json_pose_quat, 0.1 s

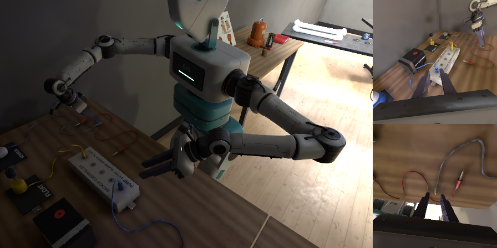R 468 -270 50, -49 -8 -87, 17 -99 0, 35. L 481 231 178, 63 -53 -57, -64 -76 0, 32. Base. Camera 701 661 762, -51 -58 -63, -79 61 7
{"right": {"position": [0.468, -0.270, 0.050], "rotation": [0.021, 0.963, 0.081, -0.258], "gripper": 0.035}, "left": {"position": [0.481, 0.231, 0.178], "rotation": [0.161, 0.833, -0.303, 0.435], "gripper": 0.032}, "base": [0.000, 0.000, 0.000]}

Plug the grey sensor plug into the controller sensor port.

{"right": {"position": [0.469, -0.271, 0.045], "rotation": [0.022, 0.963, 0.081, -0.256]}}
